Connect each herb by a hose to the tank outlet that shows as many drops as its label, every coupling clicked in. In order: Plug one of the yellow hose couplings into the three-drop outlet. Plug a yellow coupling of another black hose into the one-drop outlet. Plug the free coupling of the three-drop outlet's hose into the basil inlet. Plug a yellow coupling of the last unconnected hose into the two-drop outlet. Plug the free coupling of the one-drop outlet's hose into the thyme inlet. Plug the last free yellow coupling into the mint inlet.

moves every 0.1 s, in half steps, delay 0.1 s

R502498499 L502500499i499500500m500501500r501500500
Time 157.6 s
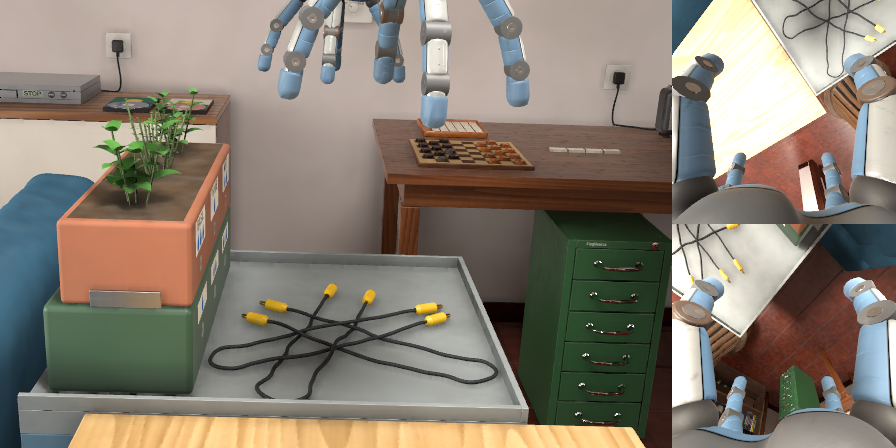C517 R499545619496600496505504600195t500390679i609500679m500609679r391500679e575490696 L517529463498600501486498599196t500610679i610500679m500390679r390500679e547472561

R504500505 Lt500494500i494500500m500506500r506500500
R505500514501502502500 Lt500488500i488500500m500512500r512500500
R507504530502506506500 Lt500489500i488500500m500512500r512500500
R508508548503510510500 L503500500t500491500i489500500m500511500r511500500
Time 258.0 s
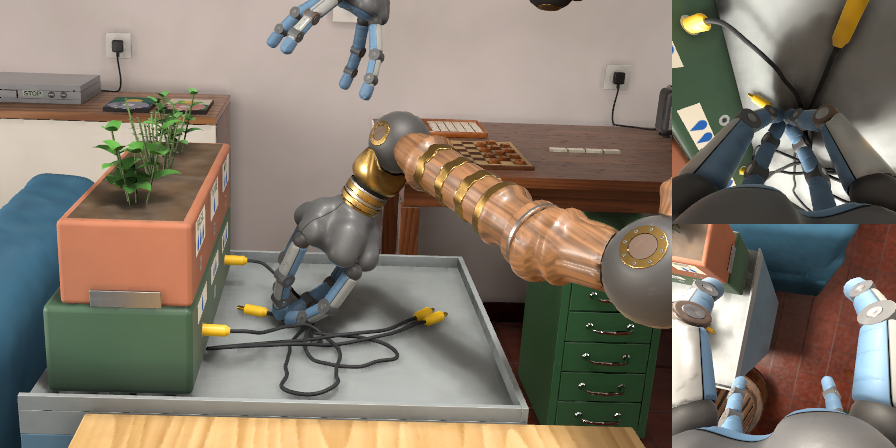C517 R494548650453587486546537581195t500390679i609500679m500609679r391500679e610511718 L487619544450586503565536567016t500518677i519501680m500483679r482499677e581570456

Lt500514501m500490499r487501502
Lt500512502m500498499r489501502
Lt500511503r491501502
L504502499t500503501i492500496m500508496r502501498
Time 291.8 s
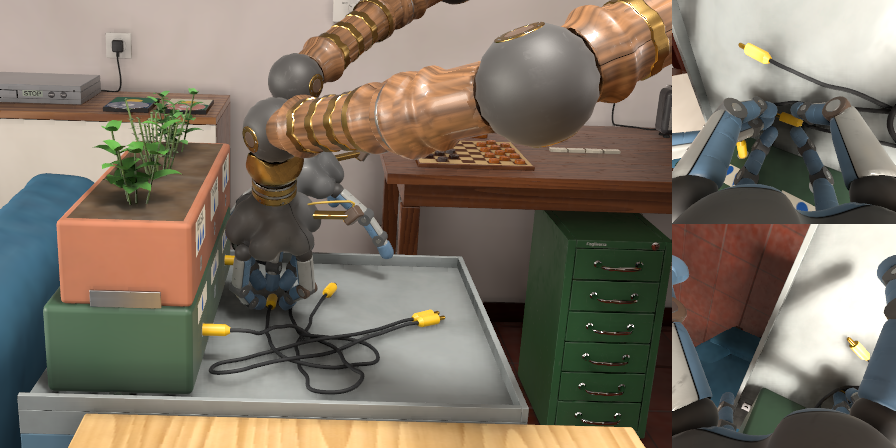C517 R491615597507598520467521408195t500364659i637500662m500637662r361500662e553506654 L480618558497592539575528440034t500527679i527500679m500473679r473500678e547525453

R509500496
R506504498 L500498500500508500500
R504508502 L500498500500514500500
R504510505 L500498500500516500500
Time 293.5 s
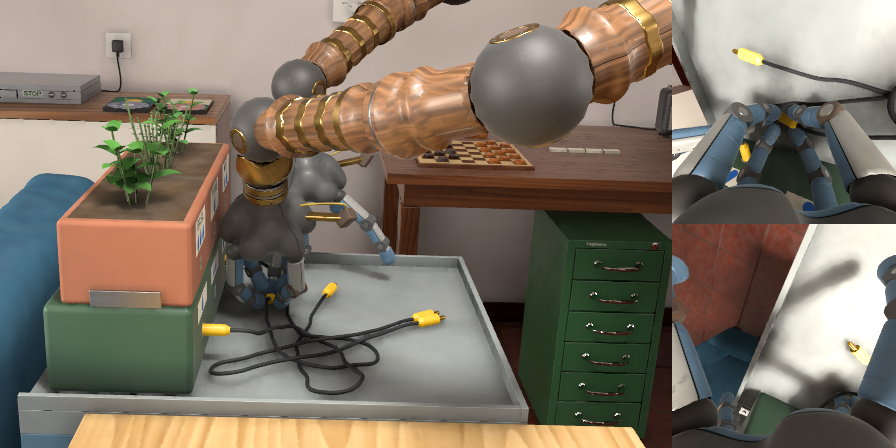C517 R492617598507598518467520408195t500364659i637500662m500639661r361500662e553506655 L480618558502592540567528432022t500522680i518500679m500480679r477500680e546526455

Lt500500499i494500499m500505500
Rm500499500 Li494500500m500505500
Li495500500m500506500
Li495500500m500506500
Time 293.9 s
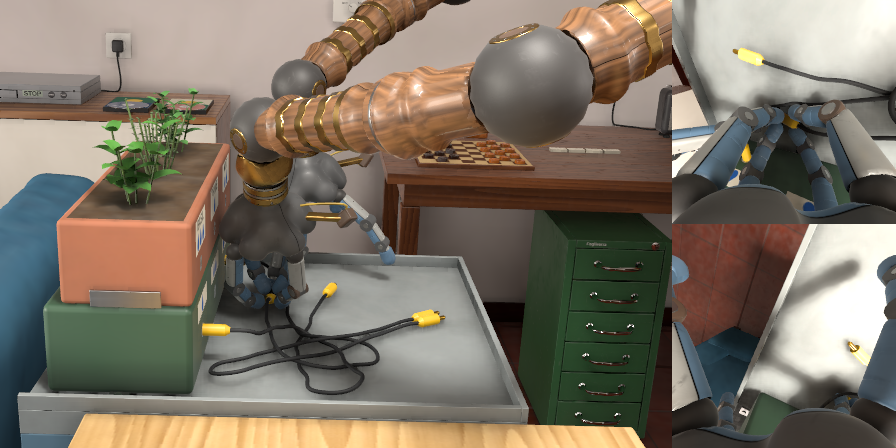C517 R492617598507598518467520408195t500364659i637500662m500638661r361500662e553506655 L480618558502592540567528432017t500522679i512500679m500486679r476499679e546526455

Li494500499m500506499
Lm500507499
Lt500497499i495499497m500506497r504501499
Lt500494497i492499494m501509494r508501496
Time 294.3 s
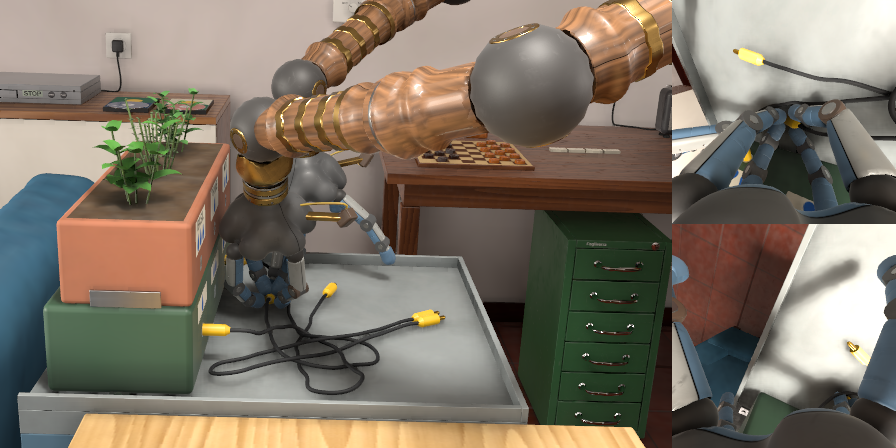C517 R492617598507598518467520408195t500364659i637500662m500637662r361500662e553506655 L480618558502592540567528432014t500522679i510501680m499489681r476500679e546526455

hold
Li492498495m501509494r507500496
Rm500502499
Lr506501497
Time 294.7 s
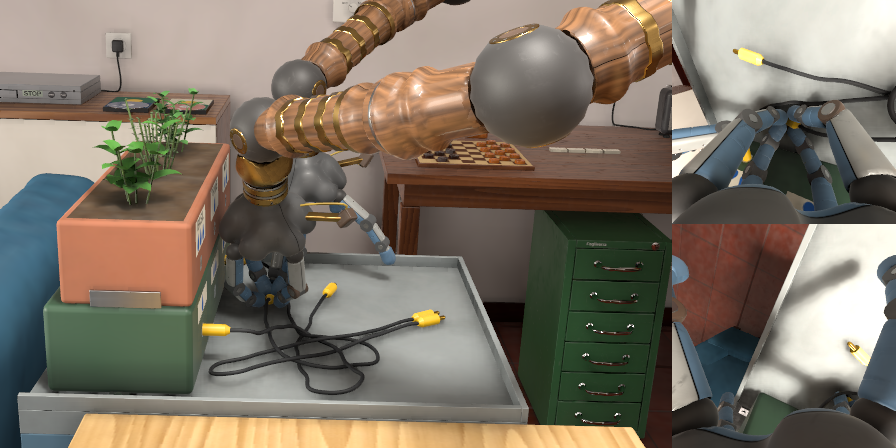C517 R492618598507598519467520408195t500364659i637500662m500637662r361500662e553506655 L480618558502592540567528432011t500520678i508502678m498490678r478499678e546526455

Lm502508496
hold
Lt500497498i495498497m502506497r504502498
Lt500499500i498499499m501502499r501501500
Lt500501500i501500500m500499500r499500500
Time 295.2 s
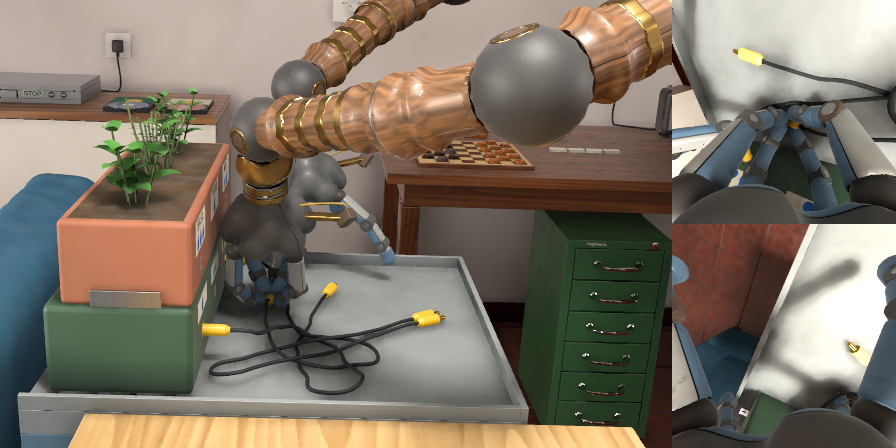C517 R492618598507598519467520408195t500364659i637500662m500639661r361500662e553506655 L480618558502592540567528432011t500521678i508503678m498490678r478498677e546526455

Lt500501500i501500500m500498500r499500500
Lt500502500i502500500m500498500r498500500
Rm501499500 Lt500503500i503499500m500497500r498500500
Lt500504500i504499500m500496500r496500500
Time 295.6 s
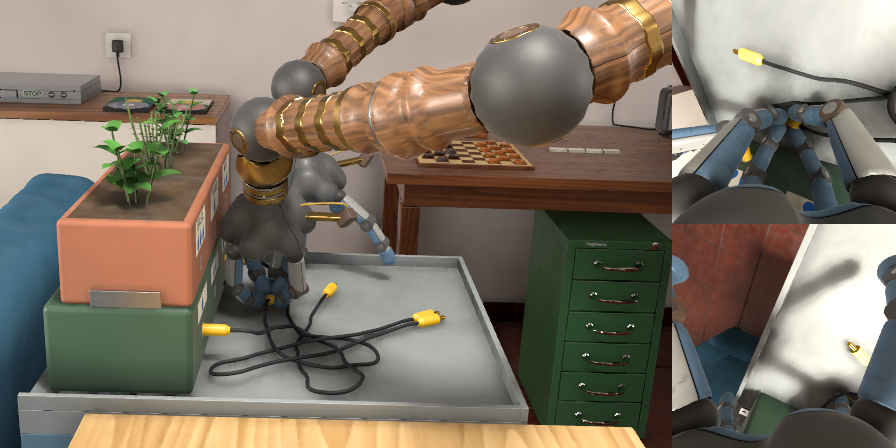C517 R492618598507598519467520408195t500364659i637500662m500639661r361500662e553506655 L480618558502592540567528432015t500523678i510503678m498488678r476498678e546526455

Li505499500m500496500
Lt500501500i510499500m501491500r498501500
Rm500501499 Lt500498500i511499501m502491500r500501501
Rm500502499 Li509499501r501502501
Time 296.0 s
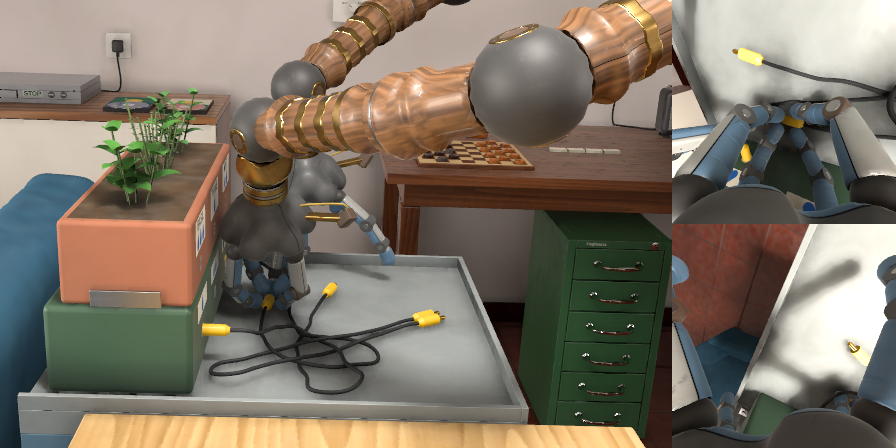C517 R492618598507598519467521408195t500364659i637500662m501637662r361500662e553506654 L480618558502592540567528432025t500525678i519501678m498481678r473499678e546526455

Rm499502499 Li505499501m501495501r502501501
Rm499502499 L503498500498500501500
L502500503494500502500
L502502503488500501500e480480527
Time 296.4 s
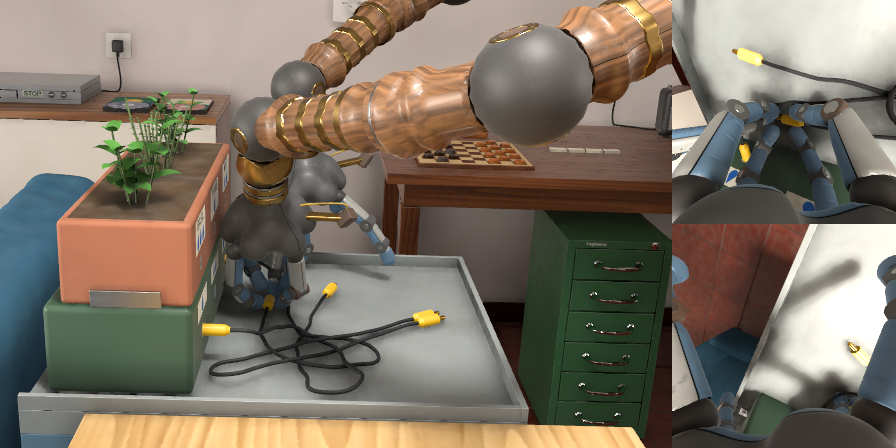C517 R492618598507598520467521408195t500364659i637500662m500639661r361500662e553506654 L480618558502592538567527431028t500523678i523501679m499476679r475500679e545525455

L502502503483502500500
L501500502484502502500
L502500503488500501500
L502498499496500501500t500501501
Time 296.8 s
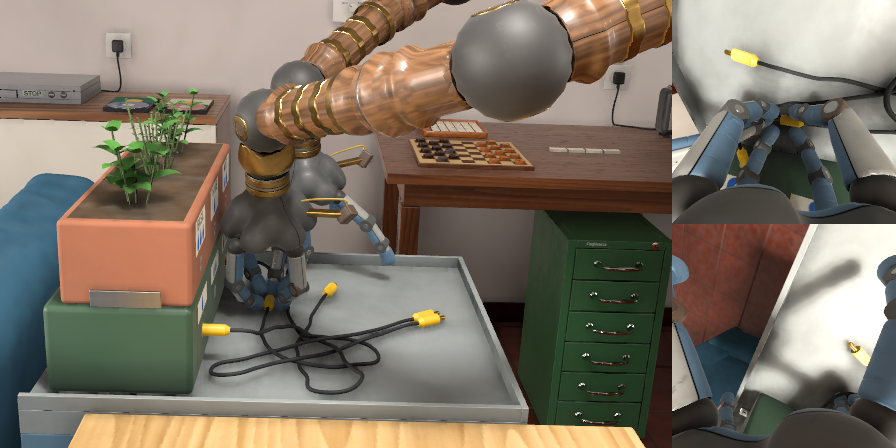C517 R492618598507598520467521408195t500364659i637500662m500639661r361500662e553506654 L480619558502596528567520428027t500523678i523501679m499476679r475499679e541520460

hold
Rm501500500 Lt500498500i498499500m501503500r503501500
Lt500496500i495499500m501505500r505501500
Lt500495500
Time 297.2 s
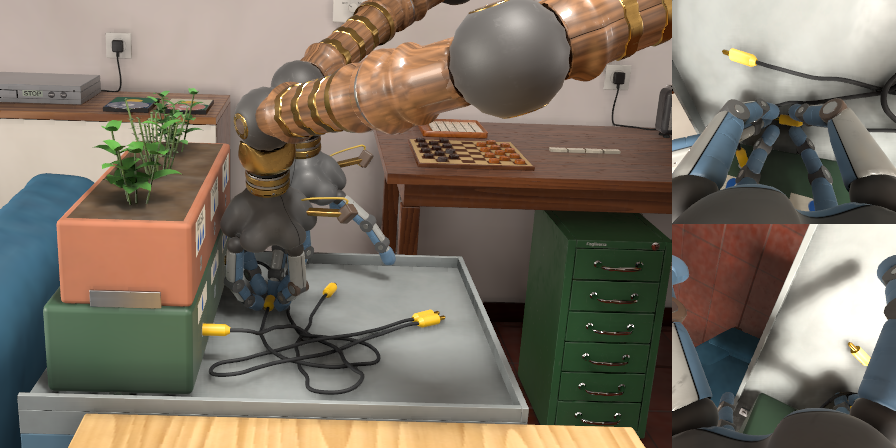C517 R492618598507598520467521408195t500364659i637500662m500639661r361500662e553506654 L480619557502596528566520428024t500522679i522500679m500478679r477500679e541520460

L502498503t500498500i495500500m500505500r501500500
Lt500501500i495500500m500505500
Li495500500m500505500r499500499
Li495500500m500506500
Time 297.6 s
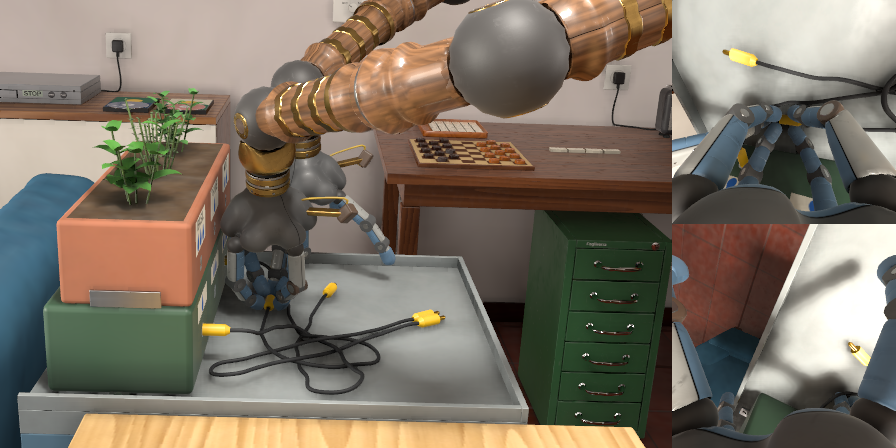C517 R492618598507598519467521408195t500364659i637500662m500638662r361500662e553506654 L480619557502596528566520428018t500521679i516500679m500484679r477500679e541520460

Rm500499500 Li494500500m500503500
Li494500500m500500499
Lt500498499i498500498m500504498r501500499
Rm500501499 Lt500495498i494500496m500508496r506500498
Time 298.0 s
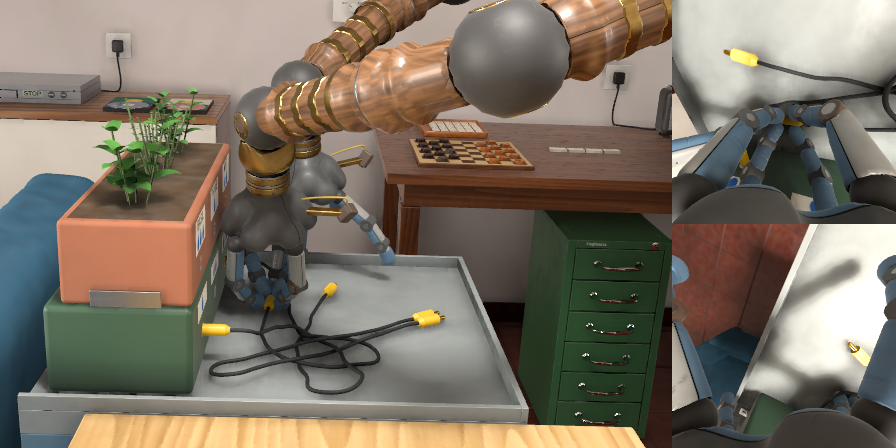C517 R492618598507598519467521408195t500364659i637500662m500637662r361500662e553506654 L480619558502596528566520428017t500521679i512500680m500485679r477499679e541520460

Lt500494498i493500495m500510496r508501497
Rm500502499 Lt500496498m500509496
Rm499503498 Lr505501498
Lm501507496r503501498
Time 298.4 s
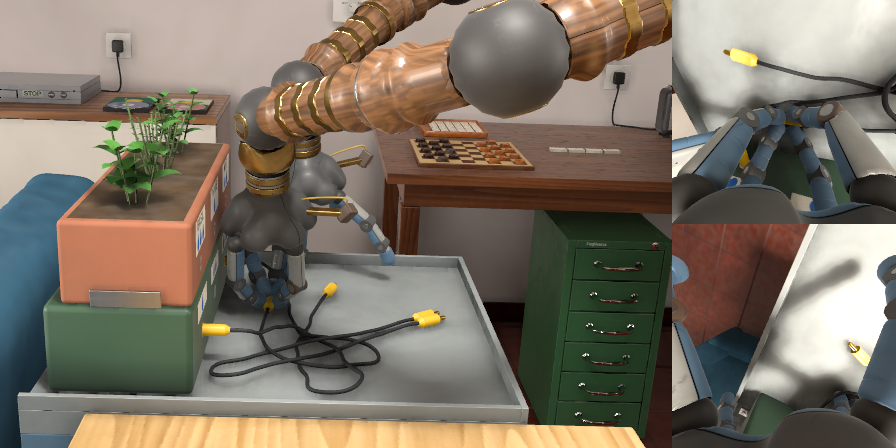C517 R492618598507598519467521408195t500364659i637500662m500638662r361500662e553506654 L480619558502596528566520428010t500518678i510501678m499489678r481499677e541520460

Li495498497
hold
Li495497497
hold
Rm501502499 Li497499498m501505497r502501499
Lt500499500i499500499m501502499r501500500
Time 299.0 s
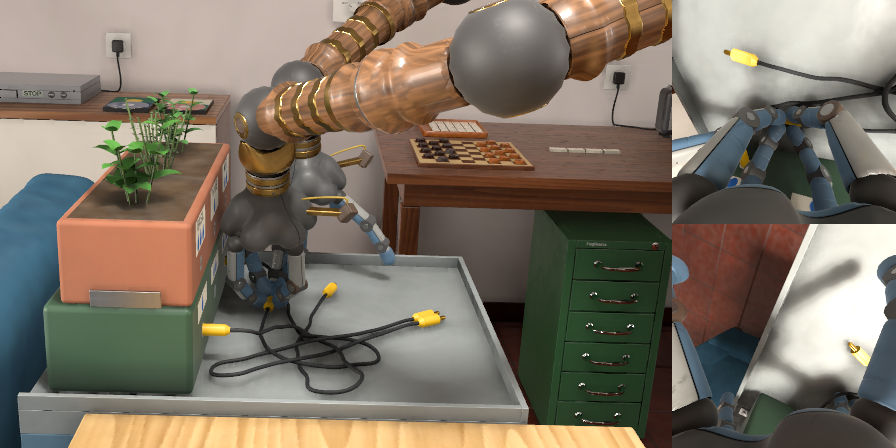C517 R492618598507598520467521408195t500364659i637500662m500639661r361500662e553506654 L480619558502596528566520428010t500518677i510501677m499489678r481499677e541520460

Lt500501500i501500500m500499500r499500500
Lt500502500i501500500m500499500r498500500
Rm500499500 Lt500503500i502500500m500498500r497500500
Rm500498501 Lt500503500i503500500m500497500r497501500
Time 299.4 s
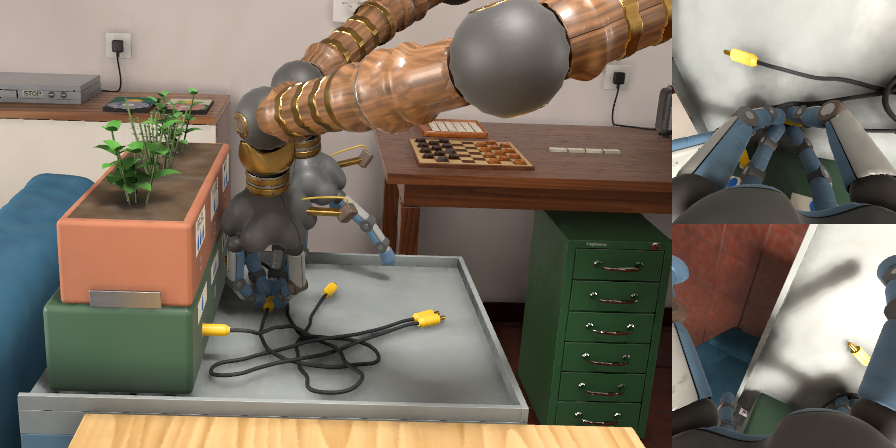C517 R492618598507598520467521408195t500364659i637500662m500640660r361500662e553506654 L480619558502596528566520428013t500520677i512502677m499487678r479498677e541520460

Lt500507500i509500500m500492500r493501500
Lt500507501i514499501m500484500r492501501
Lt500505501r492501502
Lt500501501m501492501r496501502
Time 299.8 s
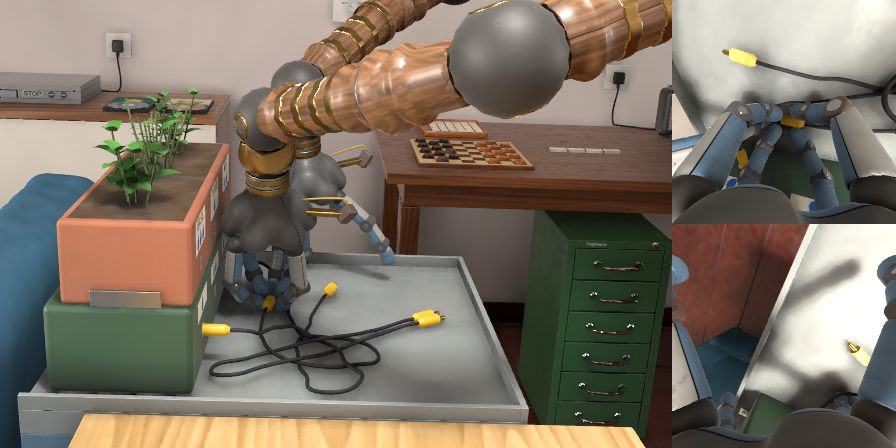C517 R492618598507598520467521408195t500364659i637500662m500638661r361500662e553506654 L480619557502596528567520428032t500526678i523501678m499475678r472499678e541520460

Lt500501501i504499501r499500501
hold
L503498500t500498499i496499498m500504498r504500498
R503494500 L502496499t500493497i489500495m500511495r510500495
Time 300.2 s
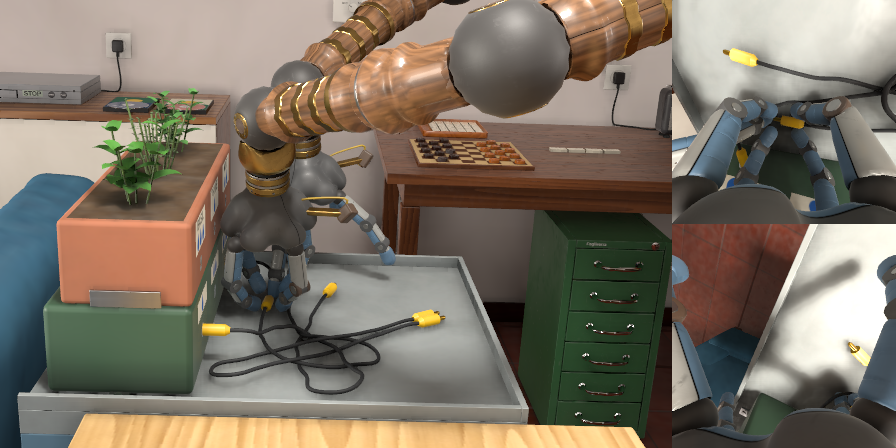C517 R492618598507598520467521408195t500364659i637500662m500638661r361500662e553506654 L480619557502596528566520428033t500526678i526500678m500473679r471500678e541520460

R501488502 Lt500501501i501500501m500500501r502500501
R502486503 L502496499503502500500m500497502
R504486502 L502498499t500505502
R503490498 L502498496503502500500
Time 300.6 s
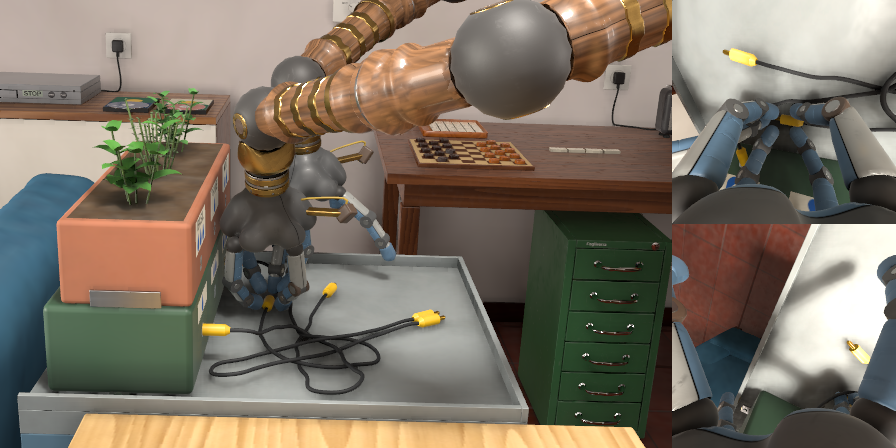C517 R492615598507598520467521408195t500364659i637500662m500638662r361500662e553505655 L479619557502596529566521428033t500526679i525500679m500474679r473500679e542520459

R501494494
R501498492 L502498499503500500500
R501498492 L502498499i501500500
L503498498502500499500
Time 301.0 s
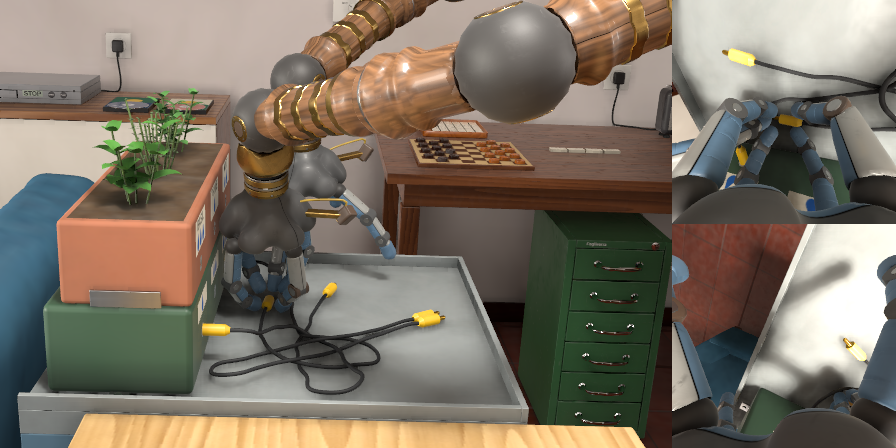C517 R492615596507598520467521408195t500364659i637500662m500638662r361500662e552505654 L479619556502595531565522428034t500527679i526500679m500473679r473500679e543521458

hold
L503498500
hold
L501498502
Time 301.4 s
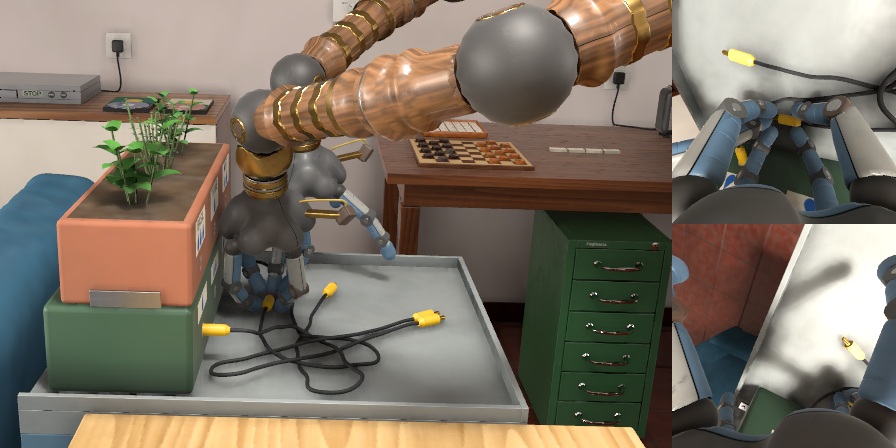C517 R492615596507598520467521408195t500364659i637500662m500638662r361500662e552505654 L479619556502595531566522428034t500527679i527500679m500473679r473500679e543521458

R499500498
R495502496 L500498500501498502500
R496504498 L500498500503496500500
R501506502 L500498500502494499500
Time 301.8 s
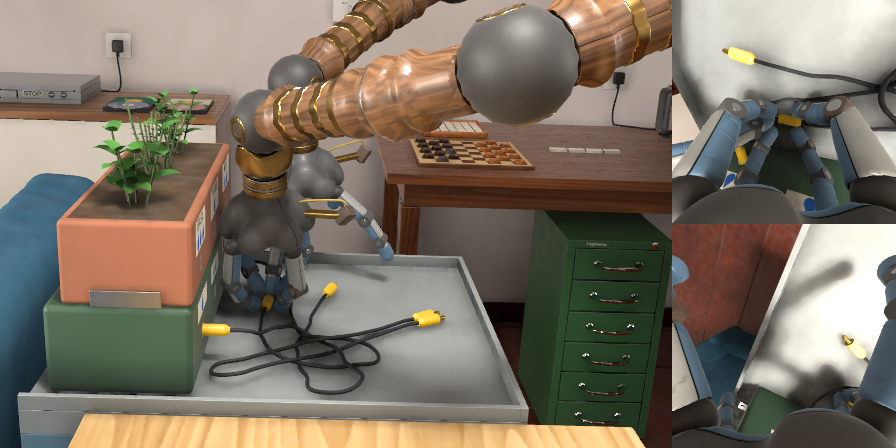C517 R491616595507598520467521408195t500364659i637500662m500638662r361500662e552506652 L479619556502595532567523429034t500527679i527500679m500473679r473500679e543522457

R504508505 L498498501
R502510506 L498498501500498500500
L501498502501498502500
R504504502
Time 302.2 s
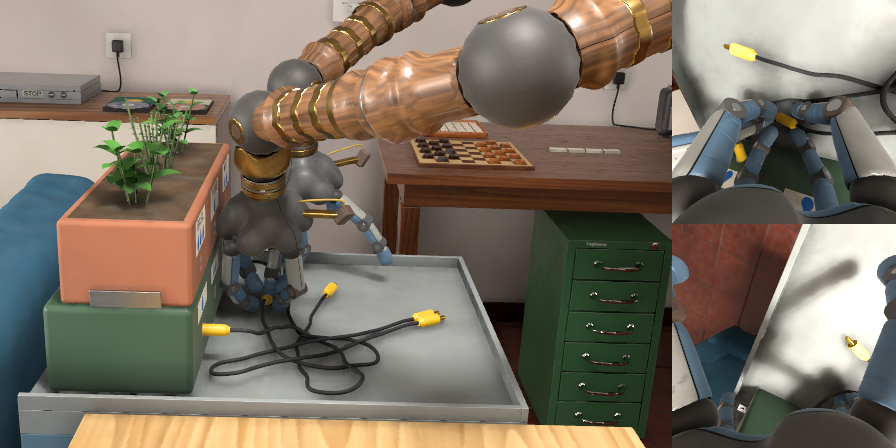C517 R491617596507598519467520408195t500364659i637500662m500638662r361500662e552507653 L478619556501594533568523431034t500527679i527500679m500473679r473500679e543522457

hold
hold
hold
Lt500495500i495500500m500505500r506500500
L503500500
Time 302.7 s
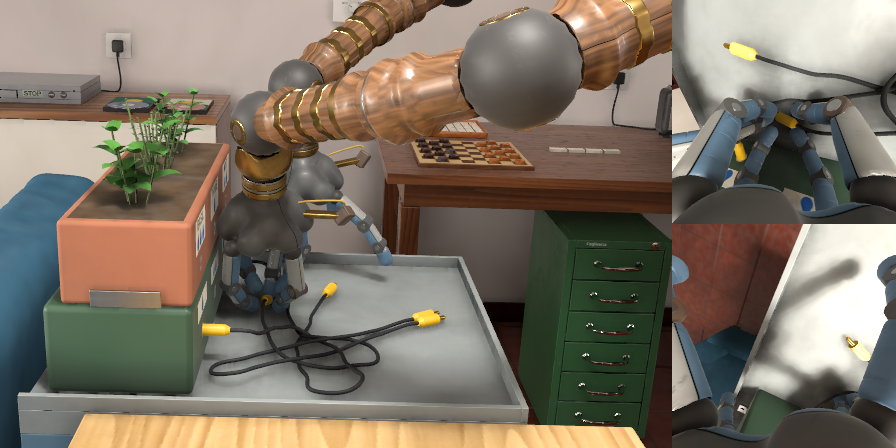C517 R491617596507598518467520408195t500364659i637500662m500638661r361500662e553507654 L478619556501594533568524431034t500527679i527500679m500473679r473500679e544522457

Lt500495500i495500500m500505500r506500500
Lt500495500i495500500m500506500r506500499
Rm499500500 Lt500495500i495500500m500505500r501500499
Lt500501500i495500500m500506500
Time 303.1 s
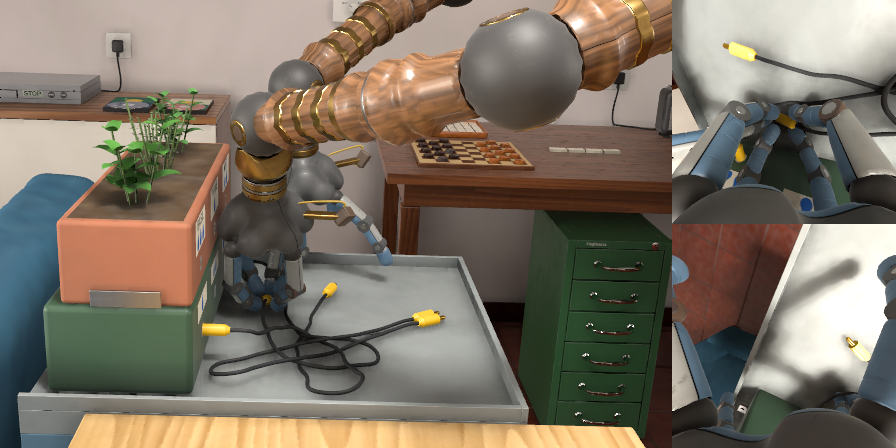C517 R491617596507598518467520408195t500364659i637500662m500638661r361500662e553507654 L478619556501594533568524431022t500521679i521500679m500480679r479499680e544522457

Lt500501499i494500499m500506499
Li494500500m500506500
Li495500500m500506500
Li495500500m500500499
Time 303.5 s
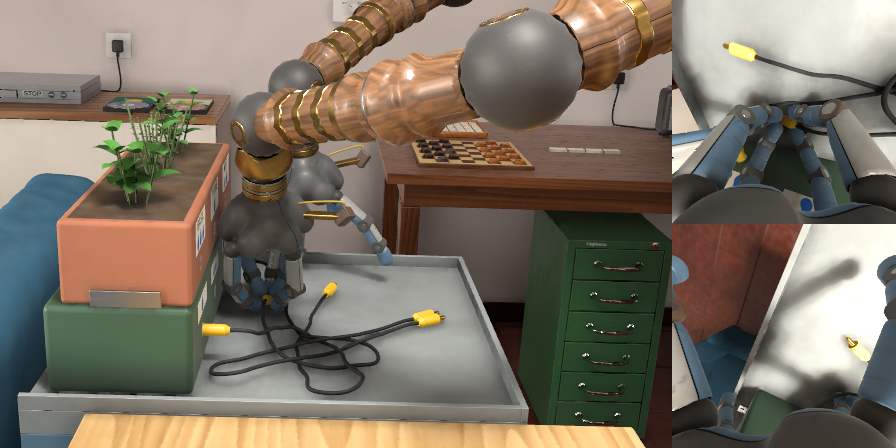C517 R491617596507598518467520407195t500364659i637500662m500638661r361500662e553507654 L478619556501594533568524431018t500522679i515500679m500485680r478499679e544522457

Lt500498499i497500498m500504497r504501498
Lt500494498i493500495m500508495r509501496
Lt500493496i491500493m500511494r511501494
Rm500499501 Lt500495498i493500496m500509496r509501496
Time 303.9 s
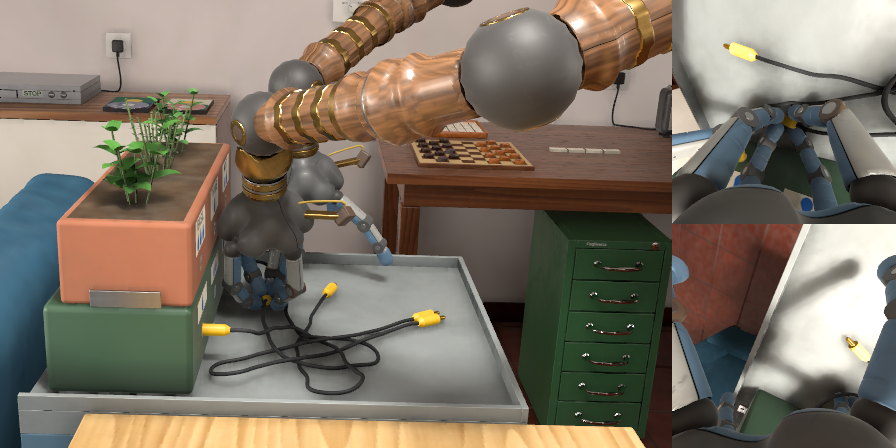C517 R491617596507598518467520407195t500364659i637500662m500639661r361500662e553507653 L478619556501594533568524431015t500521679i513500678m500486679r479499679e544522457

Lt500495497i493500496m500509495
L503502500t500494497m500510495r510501495
Lt500493496i492499495m500511494r511501494
Lr512501494
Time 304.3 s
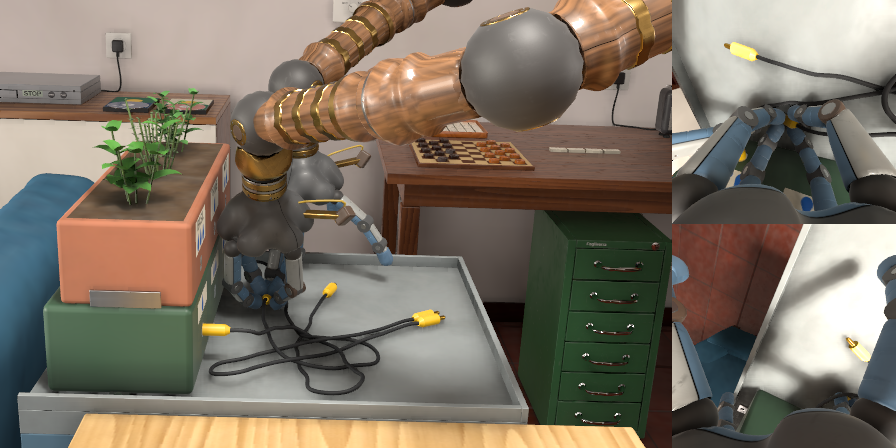C517 R491617596507598518467520408195t500364659i637500662m500639661r361500662e553507653 L478619556501594533568524431014t500521678i512501677m500487678r479499678e544523457

Rm501498501
Li492499496
hold
hold
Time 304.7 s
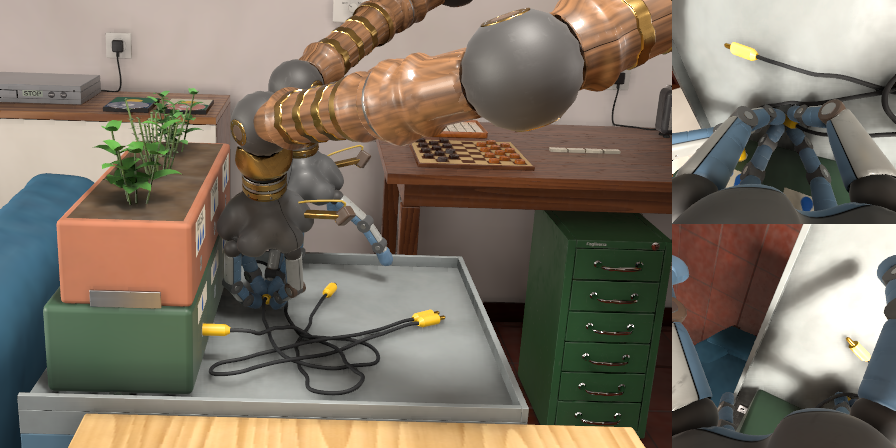C517 R491617596507598518467520408195t500364659i637500662m500638662r361500662e553507653 L478618556501594534568524431014t500520678i512501677m500487678r480499678e544523456

R502496503 Lt500491496i489499494m500514492r514502493
R504490505 Lt500490495i488499493m500515491r515502492
R504480512m499500500 L503500500
R507472520m499501500 L503498500r515502492
